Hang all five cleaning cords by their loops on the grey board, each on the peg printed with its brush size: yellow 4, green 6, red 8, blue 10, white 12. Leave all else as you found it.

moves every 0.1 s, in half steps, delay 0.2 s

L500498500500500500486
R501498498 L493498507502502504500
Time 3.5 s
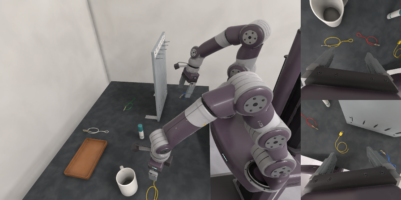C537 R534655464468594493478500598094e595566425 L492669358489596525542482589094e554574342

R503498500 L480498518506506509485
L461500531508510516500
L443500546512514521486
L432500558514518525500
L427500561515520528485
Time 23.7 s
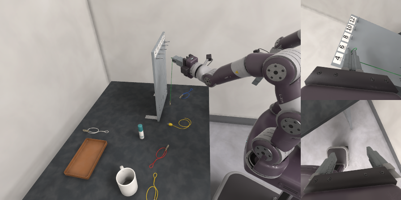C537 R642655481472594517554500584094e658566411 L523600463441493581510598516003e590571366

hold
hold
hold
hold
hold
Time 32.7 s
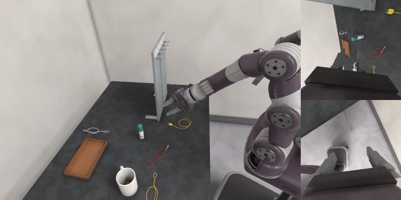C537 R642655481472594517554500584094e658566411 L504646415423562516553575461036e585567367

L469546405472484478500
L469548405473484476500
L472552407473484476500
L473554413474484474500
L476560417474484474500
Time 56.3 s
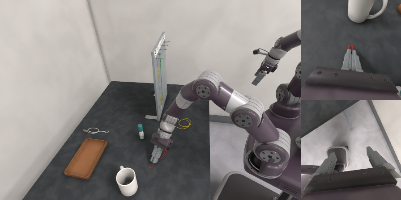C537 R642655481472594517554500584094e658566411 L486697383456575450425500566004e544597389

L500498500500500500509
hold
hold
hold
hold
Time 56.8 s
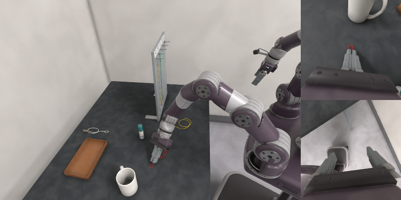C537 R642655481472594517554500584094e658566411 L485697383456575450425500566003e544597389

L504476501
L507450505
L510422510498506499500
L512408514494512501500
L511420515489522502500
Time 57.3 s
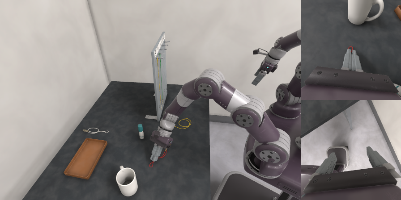C537 R642655481472594517554500584094e658566411 L486692384456575451425500567003e546594388

L510442514484530501500
L507454515483534503500
L508456513482534505500
L510456514482534505500
L508456516482534505500
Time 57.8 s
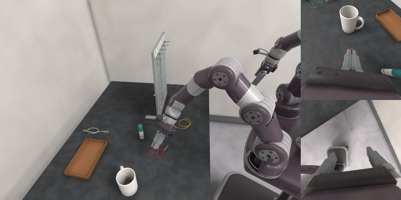C537 R642655481472594517554500584094e658566411 L489674387445569454441506581004e557583385

L508456516482534505500
L508458516482534505500
L510458517481534506500
L512458518481534506500
L512460518481534506500
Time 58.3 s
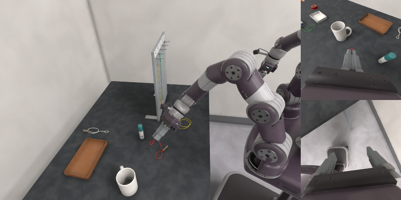C537 R642655481472594517554500584094e658566411 L491663392429560463468519593003e566577382

L511462520481534506500
L511462520481532509500
L511462520481532509500
L511460522481532509500
L511460522481534509500
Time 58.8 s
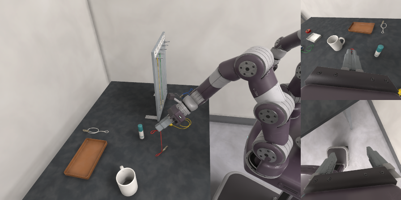C537 R642655481472594517554500584094e658566411 L494652397416549478495535594003e574572378

L513460524483534510500
L514462525482532512500
L515460528482532512500
L514460529482532512500
L515462530482532512500
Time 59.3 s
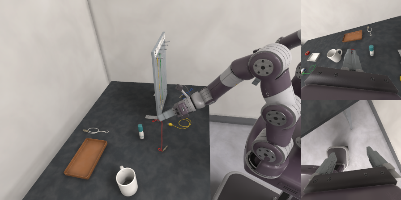C537 R642655481472594517554500584094e658566411 L498642403408538497518551584003e582568371

L517462534481532513500
L518460540482532515500
L518460544482532515500
L520462548481532516500
L524464553483532517500
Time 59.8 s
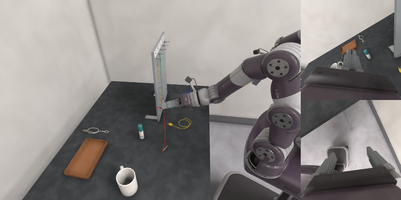C537 R642655481472594517554500584094e658566411 L502632412406528518533567567003e588566365

L528464561485530518500
L528464568485530521500
L530462575485530521500
L531462581488532521500
L531460588489532522500
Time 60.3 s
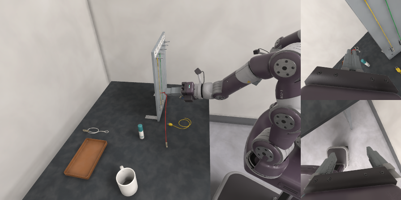C537 R642655481472594517554500584094e658566411 L508623425409518537536580547003e591566363

L531458595488532524500
L531456602490530525500
L528456606491530523500
L523458599492528521500
L518460589493524520500
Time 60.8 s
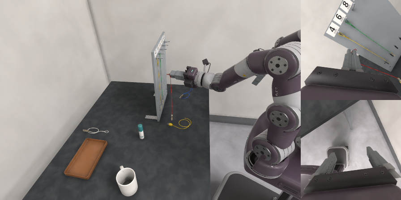C537 R642655481472594517554500584094e658566411 L518612450421505561527593527003e590566368

L513464575496518517500
L510470566497516515500
L506476553498514513500
L503480541498510510500
L502486526498506506500
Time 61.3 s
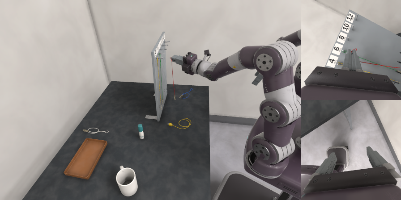C537 R642655481472594517554500584094e658566411 L522603471433497574516597518003e587568376

L502492514
L502494504502502501500
L500496500
hold
hold
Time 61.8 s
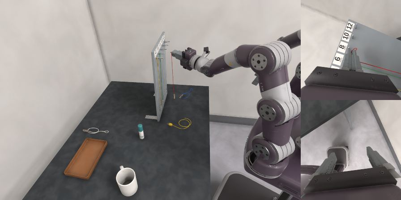C537 R642655481472594517554500584094e658566411 L524600479438494578510598515003e585569379

hold
hold
L500500497
hold
hold
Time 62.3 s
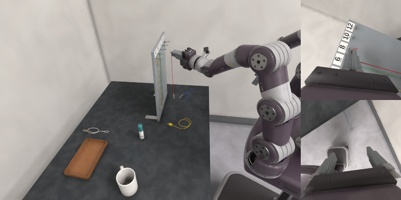C537 R642655481472594517554500584094e658566411 L524599479438494578510598515003e585569379

L500498497
hold
hold
hold
hold
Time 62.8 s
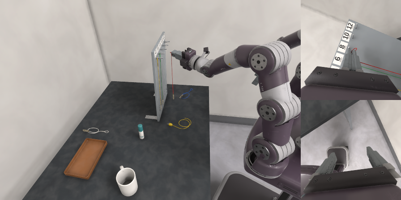C537 R642655481472594517554500584094e658566411 L523600479438494578510598515003e585569379

hold
hold
hold
hold
hold
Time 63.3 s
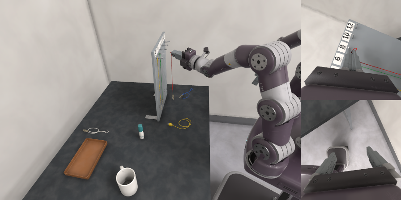C537 R642655481472594517554500584094e658566411 L523600479438494578510598516003e585569379

hold
hold
hold
hold
hold
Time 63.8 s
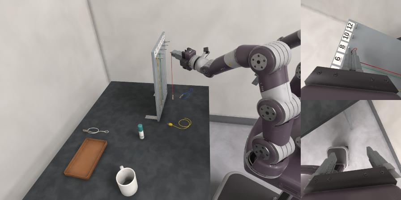C537 R642655481472594517554500584094e658566411 L523600479438494578510598516003e585569379

hold
L497486505
L492472514
L485466518
L479470519
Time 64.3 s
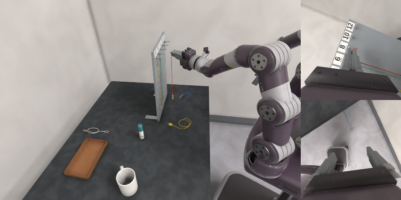C537 R642655481472594517554500584094e658566411 L523599480438494578510598516003e585569379

L478484511
L482502502
L485510494
L483510493
L480506498
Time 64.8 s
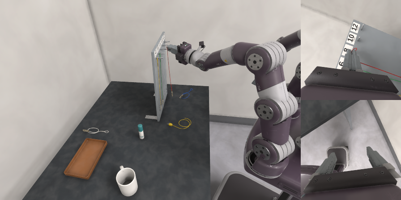C537 R642655481472594517554500584094e658566411 L519594484438494578510598515003e583570381

L476502503
L479502505
L484500506
L492498501
hold
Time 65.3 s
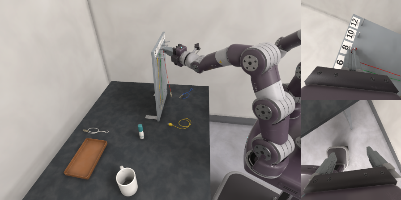C537 R642655481472594517554500584094e658566411 L513596484438494578510598515003e580572383

hold
L501498498
hold
hold
hold
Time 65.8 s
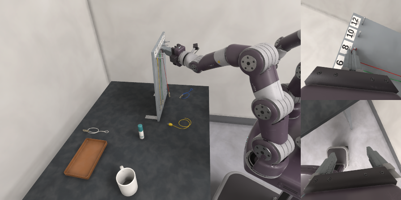C537 R642655481472594517554500584094e658566411 L512596484438494578510598515003e579572384

hold
hold
hold
hold
hold
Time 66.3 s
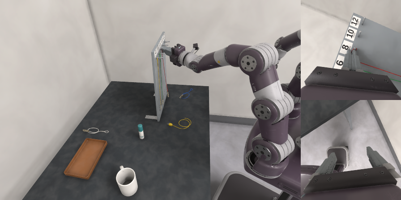C537 R642655481472594517554500584094e658566411 L512596484438494578510598515003e579572384

hold
hold
hold
hold
hold
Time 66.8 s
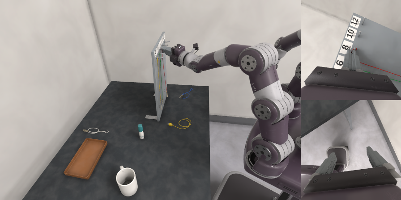C537 R642655481472594517554500584094e658566411 L512596484438494578510598515003e579572384

hold
hold
hold
hold
hold
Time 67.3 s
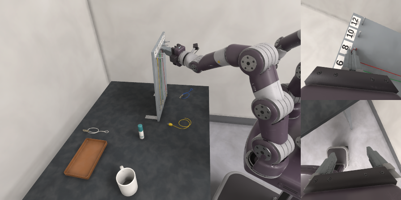C537 R642655481472594517554500584094e658566411 L512596484438494578510598515003e579572384

hold
hold
hold
hold
hold
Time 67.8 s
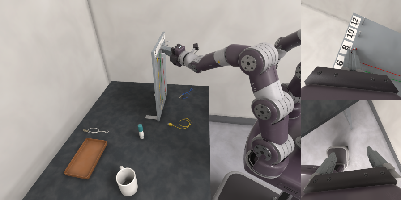C537 R642655481472594517554500584094e658566411 L512596484438494578510598515003e579572384

hold
hold
hold
hold
hold
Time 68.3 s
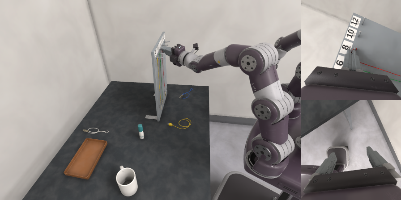C537 R642655481472594517554500584094e658566411 L512596484438494578510598515003e579572384

hold
hold
L501498498500500500510
hold
hold
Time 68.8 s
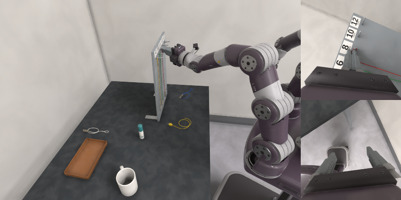C537 R642655481472594517554500584094e658566411 L512596484438494578510598515003e579572384

hold
hold
L501508498
L502520501
L507536507
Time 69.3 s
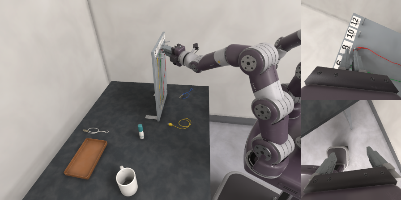C537 R642655481472594517554500584094e658566411 L512596485438494578510598515013e580572384

L511546512
L524544512
L541534507
L562524495498500496500
L577522481494502491500
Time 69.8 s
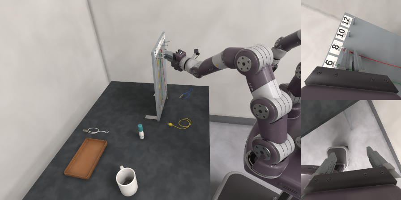C537 R642655481472594517554500584094e658566411 L513604487438494578510598515013e579575388

L575538491491504481500
L562562512486504471522
L551576529483506466500
L546574532483508466500
L544568531484508464500
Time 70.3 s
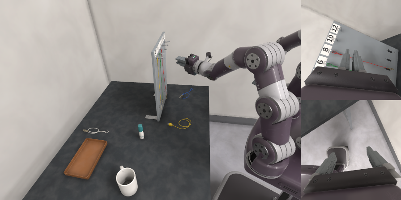C537 R642655481472594517554500584094e658566411 L532615486440507579523597509025e585573387

L544564528484510464500
L540560526484512467500
L539558525484512467500
L537556524484512464500
L535552520485514465500
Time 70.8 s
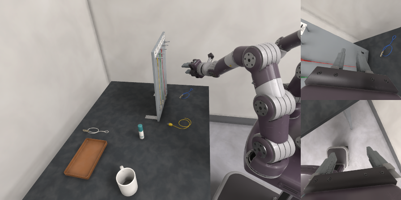C537 R642655481472594517554500584094e658566411 L543634495453536580551586492035e586575392

L530540514488512472500
L521526508491510479500
Re500498500 L518518505493508483500e494522501
Re500496500 L515520503493506485500e497540493
Re500496500 L520528502491508481500e499550492
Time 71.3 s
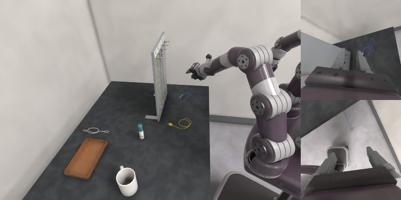C537 R642655481472594517554500584094e658566411 L551646499471556578569569477035e584579397

L529536501490512473500
L541540504489514468500
L544540504488514465500
L545542505490514466500
L545542505491512467500
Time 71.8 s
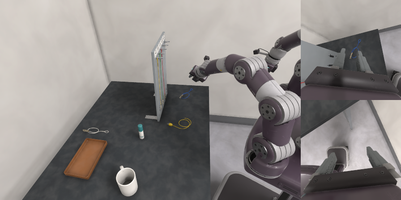C537 R642655481472594517554500584094e658565411 L558655501492567574579549464035e582589397

L545542505492508470500
L543542506493506475500
L537536507494504481500
L527526504496502488500
L516516502499500492500
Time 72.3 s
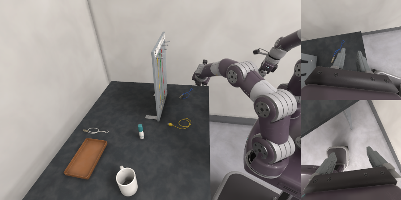C537 R642655481472594517554500584094e658565411 L569666502517573567585523453035e580597403

hold
hold
hold
B504500500
B515500500
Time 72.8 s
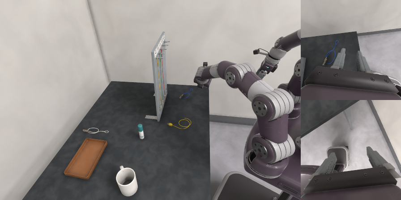C537 R642655481472594517554500584094e658565411 L573670503522573565586516452035e579599406

B531500500
B545500500
B553500500
B555500501
B549500501
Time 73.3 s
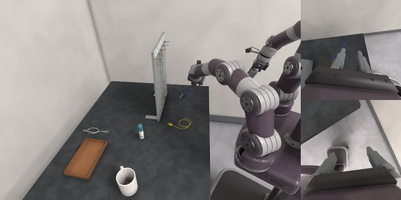C537 R631655490472594517554500584094e649565419 L563670512522573565586517452035e571599413

B538499500
B523499500
hold
hold
hold
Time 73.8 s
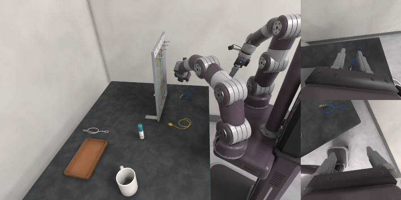C537 R616655503472595517553500585094e632565433 L547671526522573565586516452035e554599427

hold
hold
hold
hold
hold
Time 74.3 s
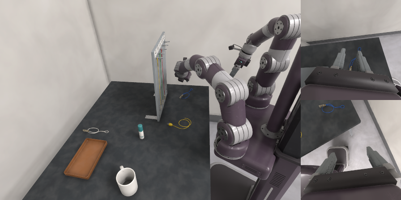C537 R616655503472594517554501584094e632565433 L547670525522573565586516452035e554599427

L512518501499500494500
L523542506498500489500
L531564512496500485500
L532574513494498484500
L530572514493496485500
